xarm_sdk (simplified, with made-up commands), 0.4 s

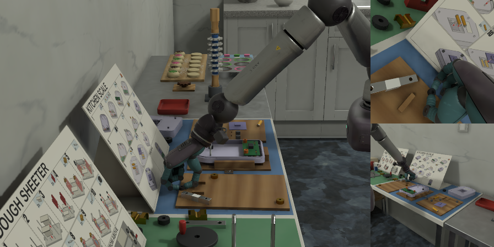R 531 398 2, 0 -1 -100, 87 49 0, 2, tips 18 34 105, 18 58 107, 7 43 67, -10 41 60, -21 39 54. Base. Camera 60 1636 641, 33 -89 -33, -94 -34 -2
arm.set_servo_cartesian([530.9, 398.5, 2.4, -179.8, 0.3, 119.5])
arm.set_gripper_position(20)
arm.move_thumb(18.1, 33.7, 105.3)
arm.move_index(18.4, 58.4, 107.1)
arm.move_middle(6.6, 43.4, 67.4)
arm.move_ring(-9.5, 40.5, 59.7)
arm.move_little(-20.9, 39.3, 54.4)
base.move(0.0, 0.0, 0.0)

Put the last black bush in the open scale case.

arm.set_servo_cartesian([530.9, 395.3, 24.6, -180.0, 0.4, 119.3])
arm.set_gripper_position(0)
arm.move_thumb(18.1, 36.7, 104.4)
arm.move_index(19.4, 54.9, 105.5)
arm.move_middle(6.6, 44.4, 64.9)
arm.move_ring(-10.5, 42.1, 57.7)
arm.move_little(-20.9, 40.2, 53.1)
